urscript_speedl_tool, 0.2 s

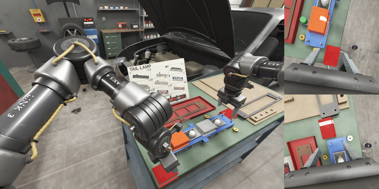R 468 452 489, 26 96 12, 42 0 -91, 74. L 98 460 221, 34 93 17, 42 1 -91, 74. Base. Camera 556, 0 59 81, 100 0 0

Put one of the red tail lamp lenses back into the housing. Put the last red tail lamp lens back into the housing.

speedl(in_tool([0.176, -0.023, 0.125, 0.03, 0.38, -0.03]), a=5) # right
rq_move(83) # right
speedl(in_tool([-0.068, 0.030, 0.045, 0.00, 0.16, -0.04]), a=5) # left
rq_move(83) # left
set_base([0.000, 0.000, 0.00])
